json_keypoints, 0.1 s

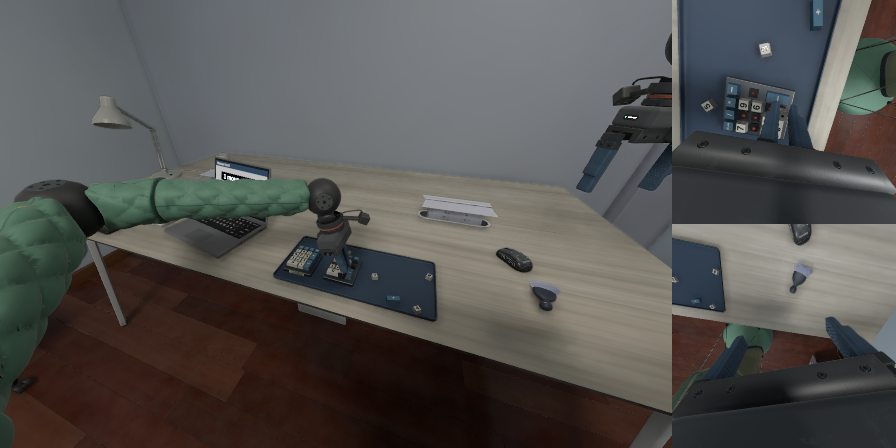R 491 -531 1091, 0 0 -100, 0 -100 0, 110. L 614 -61 814, -12 -27 -96, -91 41 0, 13. Camera 148 -10 1239, 85 -5 -53, -6 -100 0
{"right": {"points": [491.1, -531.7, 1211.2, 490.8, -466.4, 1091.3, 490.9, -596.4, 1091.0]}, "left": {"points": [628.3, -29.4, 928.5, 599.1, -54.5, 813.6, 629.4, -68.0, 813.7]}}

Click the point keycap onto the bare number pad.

{"right": {"points": [491.0, -531.1, 1211.3, 490.8, -465.9, 1091.5, 490.8, -595.9, 1091.2]}, "left": {"points": [628.7, -29.9, 925.6, 605.4, -57.6, 810.7, 623.8, -65.8, 810.7]}}
